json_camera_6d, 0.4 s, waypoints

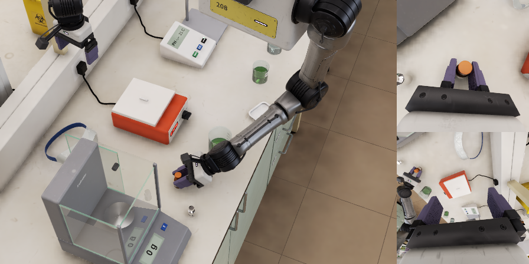R -336 -229 1694, 0 61 79, -83 -44 34, 94. L -59 147 1897, -81 43 41, -11 -79 61, 27. Base. Camera 2527, 0 -61 -79
{"right": {"position": [-0.336, -0.229, 1.694], "rotation": [-0.557, 0.659, -0.506, -0.831, -0.439, 0.342], "gripper": 0.094}, "left": {"position": [-0.059, 0.147, 1.897], "rotation": [-0.580, -0.446, -0.682, -0.112, -0.785, 0.609], "gripper": 0.027}, "base": [0.000, 0.000, 0.000]}

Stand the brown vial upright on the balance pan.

{"right": {"position": [-0.336, -0.229, 1.694], "rotation": [-0.557, 0.658, -0.506, -0.830, -0.439, 0.343], "gripper": 0.094}, "left": {"position": [-0.102, 0.126, 1.833], "rotation": [-0.182, -0.563, -0.806, -0.206, -0.780, 0.591], "gripper": 0.022}, "base": [0.000, 0.000, 0.000]}
